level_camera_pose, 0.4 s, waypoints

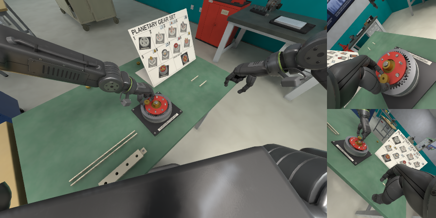R 267 304 296, 0 100 1, -74 -1 67, 25, tips 12 13 105, 12 66 106, 5 36 62, -9 33 55, -18 33 50. L -75 402 301, 0 100 0, -84 0 -54, 16, tips 13 -19 104, 13 -58 105, 5 -37 53, -8 -34 48, -18 -34 43. Base. Head -13 57. Camera 486, 0 84 54, 100 0 0
R567576324500600501426499567025t500500500i500500500m500500500r500500500l500500500 L481600325500600500416500446016t500500500i500500500m500500500r500500500l500500500 B500500500 E500500

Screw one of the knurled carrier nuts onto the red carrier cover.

Rm500501500 L481600325499600499428499430014t501498500 E501500
